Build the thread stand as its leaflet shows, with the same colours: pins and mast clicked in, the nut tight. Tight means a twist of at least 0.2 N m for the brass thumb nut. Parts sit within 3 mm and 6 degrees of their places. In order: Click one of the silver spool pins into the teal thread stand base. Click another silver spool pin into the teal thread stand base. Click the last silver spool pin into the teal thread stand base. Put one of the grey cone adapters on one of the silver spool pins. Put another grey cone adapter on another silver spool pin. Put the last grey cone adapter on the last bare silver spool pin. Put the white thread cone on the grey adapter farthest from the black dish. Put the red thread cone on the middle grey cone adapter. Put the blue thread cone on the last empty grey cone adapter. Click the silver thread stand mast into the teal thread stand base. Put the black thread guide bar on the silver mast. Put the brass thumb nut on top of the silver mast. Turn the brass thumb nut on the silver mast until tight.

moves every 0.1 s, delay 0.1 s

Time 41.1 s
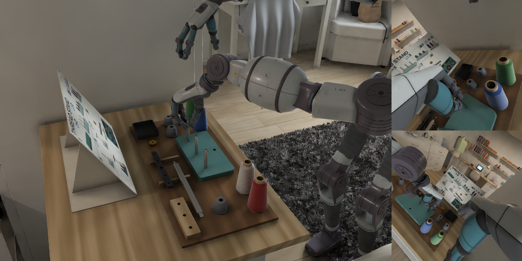C533 R506635586501600500418501443119t521487652i530630654m506630655e571559706 L495679533501600500598499482001t522454653i534434655m509433654e615624462

L500507500
L500506500
hold
hold
Lt500497500i500501500m500501500
Lt500500501i500499500m500501500
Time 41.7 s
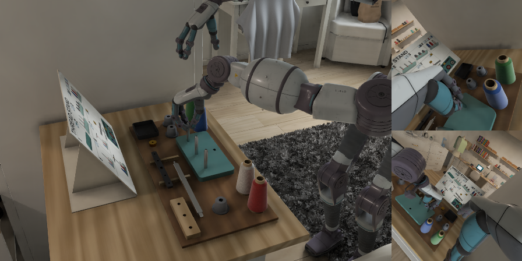C533 R506635586501600501418501443119t521487652i530630654m506630655e571559706 L495680533500600500598500482000t522454653i534434655m509433654e615625462

Lt500501500m500499500
Li500499500
Lt500501499i500499500m500498500
Li500498500m500498500
Lt500504500i500495500m500494500
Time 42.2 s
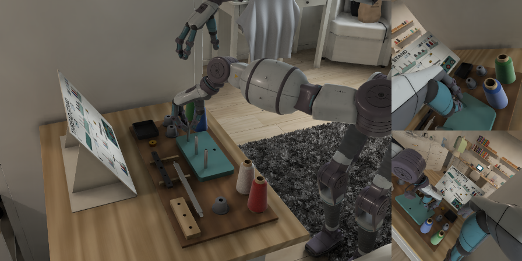C533 R506635586501600501418501443119t521487652i530630654m506630655e571559706 L495681533501600500598499482004t522456653i534432655m509431654e615625462

Lt500504500i500494500m500494500
Lt500502500i500496500m500496500
Li500497500
Lt500499500
Lm500500501
hold
